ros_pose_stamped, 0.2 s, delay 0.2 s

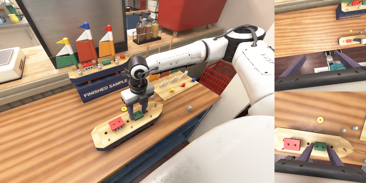R 408 -216 89, 1 0 -100, -1 -100 0, 60. L 433 270 517, 0 0 -100, 0 -100 0, 128. Base. Head -32 44. Camera 140 -44 548, 61 -38 -69, -53 -85 0
right_pose: {position: {x: 0.4077, y: -0.2158, z: 0.0887}, orientation: {x: -1.000, y: 0.003, z: -0.004, w: 0.001}}
right_gripper: {position: 0.0599}
left_pose: {position: {x: 0.4334, y: 0.2699, z: 0.5165}, orientation: {x: 1.000, y: 0.001, z: 0.000, w: 0.001}}
left_gripper: {position: 0.1280}
base: {forward: 0.0000, left: 0.0000, turn_left: 0.000}
head: {pan: -0.563, tilt: 0.768}

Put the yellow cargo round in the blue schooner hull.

right_pose: {position: {x: 0.4337, y: -0.2117, z: 0.1253}, orientation: {x: -1.000, y: 0.004, z: -0.006, w: 0.000}}
right_gripper: {position: 0.0490}
left_pose: {position: {x: 0.4333, y: 0.2699, z: 0.5165}, orientation: {x: 1.000, y: 0.001, z: 0.000, w: 0.001}}
head: {pan: -0.560, tilt: 0.766}
